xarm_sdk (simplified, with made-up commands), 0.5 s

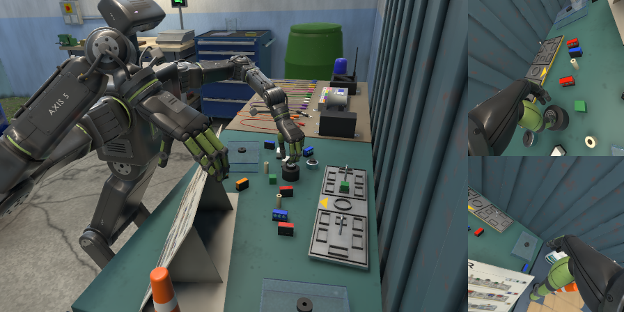R 381 -382 377, 0 0 -100, 100 0 0, 96, tips 15 -12 123, 21 106 124, 4 106 125, -13 107 122, -28 104 102. L 462 194 91, 1 -1 -100, -73 68 -1, 31, tips 15 -24 125, 24 -70 126, 6 -70 126, -10 -40 66, -21 -39 60. Base. Camera 617 -826 660, -29 83 -48, 95 31 -5
right.set_servo_cartesian([381.0, -381.6, 376.8, -179.9, -0.1, 90.0])
right.set_gripper_position(850)
right.move_thumb(14.9, -12.0, 123.1)
right.move_index(21.1, 105.6, 124.2)
right.move_middle(3.9, 106.3, 125.3)
right.move_ring(-12.5, 106.7, 121.6)
right.move_little(-28.1, 104.4, 102.2)
left.set_servo_cartesian([461.8, 194.3, 90.8, -179.3, 0.2, -132.7])
left.set_gripper_position(276)
left.move_thumb(15.4, -24.2, 124.6)
left.move_index(23.7, -70.4, 125.9)
left.move_middle(6.3, -70.2, 125.7)
left.move_ring(-9.8, -40.3, 66.0)
left.move_little(-21.3, -39.1, 60.0)
base.move(0.0, 0.0, 0.0)

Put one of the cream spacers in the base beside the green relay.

right.set_servo_cartesian([380.8, -381.3, 376.8, -179.8, -0.1, 90.0])
left.set_servo_cartesian([380.9, 218.0, 84.8, -179.8, -0.3, -150.3])
left.set_gripper_position(279)
left.move_thumb(15.5, -23.9, 124.7)
left.move_index(23.7, -70.6, 125.9)
left.move_middle(6.3, -70.6, 125.6)
left.move_ring(-9.8, -40.3, 66.2)
left.move_little(-21.1, -39.1, 60.1)
base.move(0.0, -0.1, 0.0)
